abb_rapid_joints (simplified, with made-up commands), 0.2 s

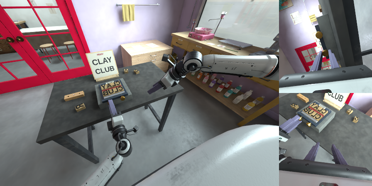R joints 112 79 -117 121 -98 49 15, 490 -283 122, 50 29 -82, 50 -87 0, 54. L joints 17 4 -65 90 -72 -65 166, 539 -27 58, 100 0 1, 1 17 -99, 26. Torso joints 362. Base. Camera 144 -35 495, 65 -30 -70, -42 -91 0
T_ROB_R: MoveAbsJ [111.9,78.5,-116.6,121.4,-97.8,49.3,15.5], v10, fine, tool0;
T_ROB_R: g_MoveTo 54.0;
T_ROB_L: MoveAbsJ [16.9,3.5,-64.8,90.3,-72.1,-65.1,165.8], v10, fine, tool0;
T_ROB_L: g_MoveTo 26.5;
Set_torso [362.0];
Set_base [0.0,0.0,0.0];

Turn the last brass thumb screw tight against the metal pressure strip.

T_ROB_L: MoveAbsJ [17.4,3.8,-65.3,90.5,-71.4,-65.5,157.9], v10, fine, tool0;
T_ROB_L: g_MoveTo 14.7;
Set_base [-0.1,0.0,0.0];
